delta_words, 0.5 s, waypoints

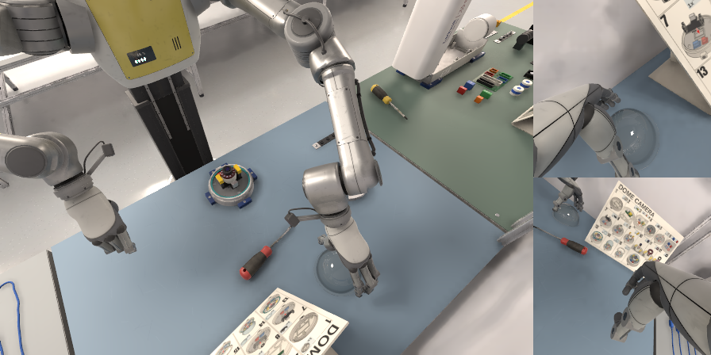R -339 562 248, 0 100 0, 59 0 -81, 23, tips 15 23 122, 17 78 124, 7 47 80, -11 43 71. L 145 650 205, 0 100 0, -58 0 81, 104, tips 8 19 128, 25 -121 130, 6 -122 130, -11 -122 126. Base. Camera 705, -3 81 59, 100 4 0

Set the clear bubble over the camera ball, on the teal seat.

R right 1 away 1 tipaway 0 open 1t500500500m500500500r500500500 L down 30 near 1 tipaway 0t500501499i500500500m500500500r500500500 B500500500
